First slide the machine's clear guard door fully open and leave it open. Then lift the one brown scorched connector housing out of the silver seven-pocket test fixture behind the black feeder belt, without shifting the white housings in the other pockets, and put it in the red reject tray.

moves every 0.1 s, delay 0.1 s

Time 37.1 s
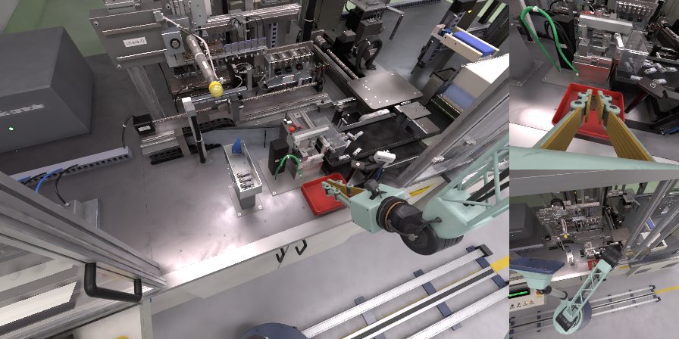C556 R564675349467564569591500542012e599504301

R500513500
R500511500500501499500
hold
R500502500
hold
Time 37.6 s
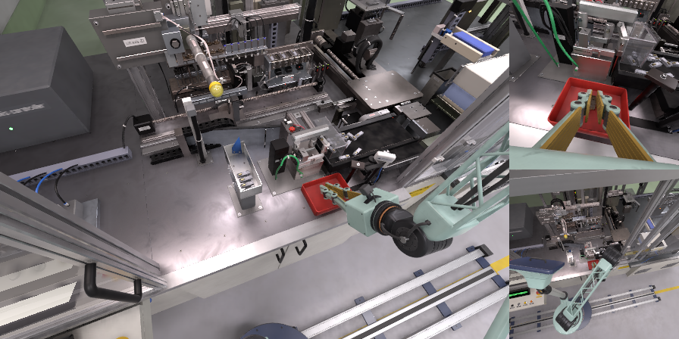C556 R564680349468565570591500542012e600508304

hold
R500501500500500501513
R500499500
R501493498
R501484495
R504473491
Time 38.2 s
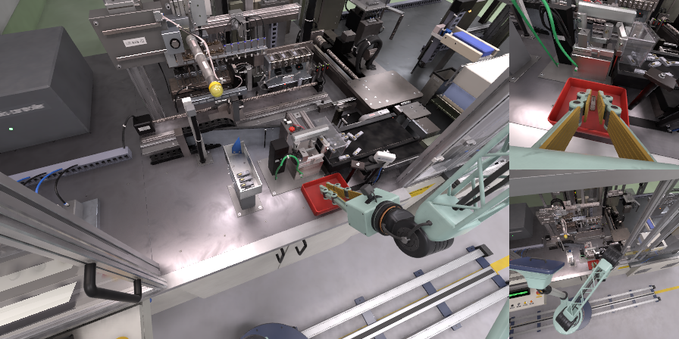C556 R565678348468564570591500542026e600505301

R506466488500499500504
R513461482500498500500
R519460477501497501507
R525463471502496501500
R529468469502495502507
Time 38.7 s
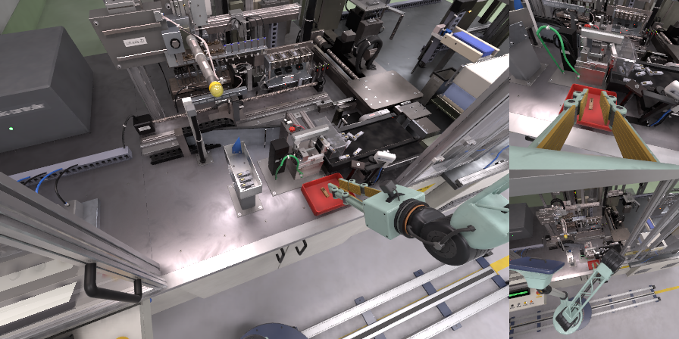C556 R571659339467564570590500544037e602486280

R532471468502494502500
R533471467502494502506
R533471466502494502500
R532472467502495502506
R531474468502495502500
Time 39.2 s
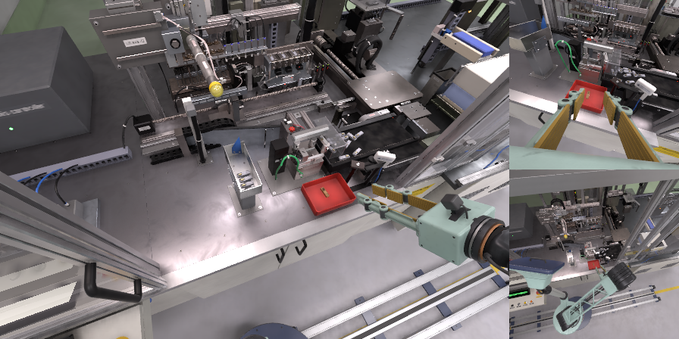C556 R587644322459560569586499551053e612474253

R529475471501495502503
R524479475501495502500
R518484481501496501500
R510493490
R504497497
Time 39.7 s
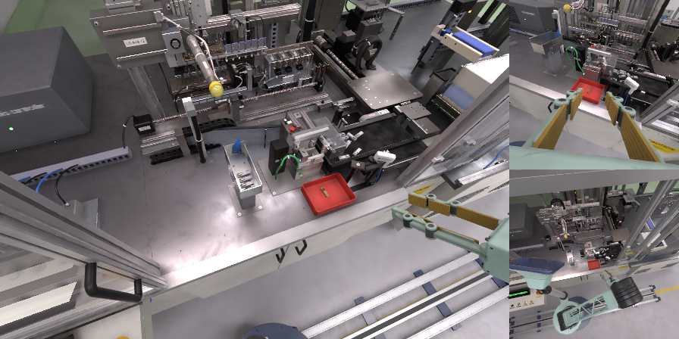C556 R600633309454558567582500557060e614469238

hold
hold
hold
hold
hold
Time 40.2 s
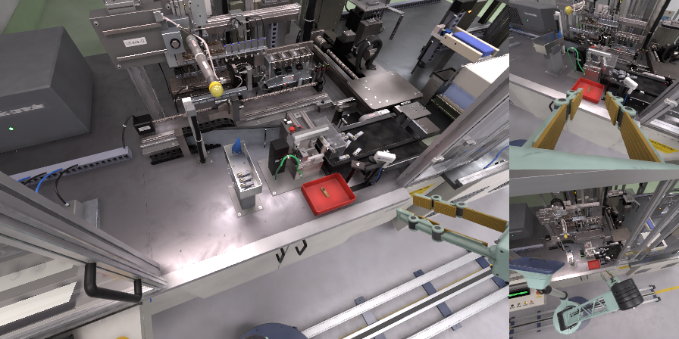C556 R600632309453558567582500557060e615469238

hold
hold
hold
hold
hold
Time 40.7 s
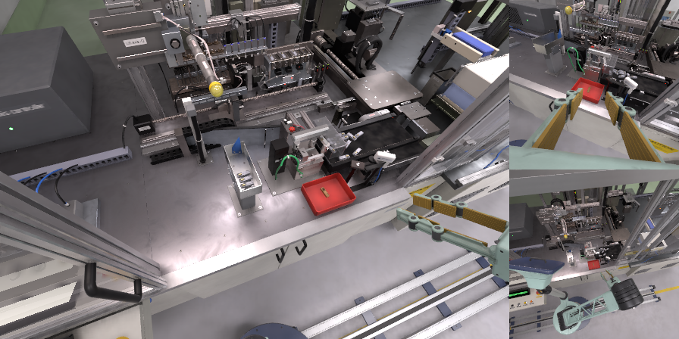C556 R600632309453558567582500557060e615469238

done
